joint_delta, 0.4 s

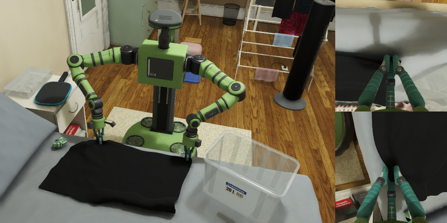R joints 81 69 -116 116 -120 45 -59, 428 -277 16, 27 15 -95, 84 45 31, 15. L joints 87 54 -118 112 65 -58 97, 445 239 25, 18 0 -98, -50 86 -9, 9. Torso joints 440. Camera 1692 281 1222, -80 -11 -58, -18 98 6

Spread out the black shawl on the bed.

R510500509513509536537492 L508508500515505489500496
